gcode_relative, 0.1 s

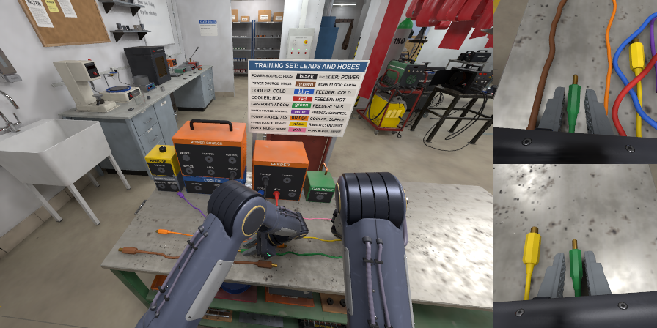R 445 -430 24, 4 -71 -71, -100 -6 0, 22. L 419 43 24, -4 70 -71, 100 6 0, 23. Base. Camera 60 7 690, 80 8 -59, 10 -100 0

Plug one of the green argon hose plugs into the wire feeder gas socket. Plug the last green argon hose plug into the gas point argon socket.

T1 G91 G1 X-0.1 Y0.2 Z-3.0
T2 G91 G1 X-0.4 Y0.2 Z-1.6
